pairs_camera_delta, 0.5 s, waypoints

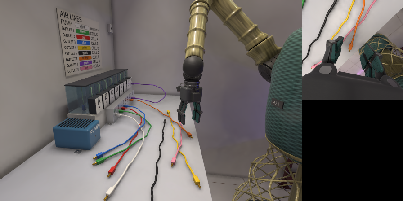R 171 81 766, -1 96 29, 96 -7 27, 60. Base. Camera 379, 1 -96 -29

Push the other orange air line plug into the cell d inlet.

position x=-3 y=+32 z=+8 rotation rx=-0.1 ry=+0.2 rz=-0.1 grip=-33 | base forward=+0 left=+0 turn_left=+0.1
